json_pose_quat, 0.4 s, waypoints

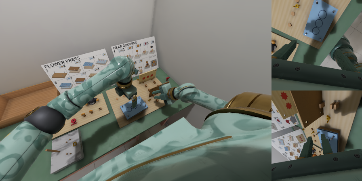R 351 -303 958, 65 27 -71, -73 -5 -68, 24. L 369 -115 1024, 0 0 -100, -97 -26 -1, 110. Base. Camera 109 -35 1441, 54 -28 -79, -46 -89 0
{"right": {"position": [0.351, -0.303, 0.958], "rotation": [0.340, -0.704, 0.600, -0.171], "gripper": 0.024}, "left": {"position": [0.369, -0.115, 1.024], "rotation": [0.002, -0.793, 0.609, -0.001], "gripper": 0.110}, "base": [0.000, 0.000, 0.000]}

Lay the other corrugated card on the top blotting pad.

{"right": {"position": [0.390, -0.384, 0.983], "rotation": [0.155, -0.713, 0.683, -0.026]}}
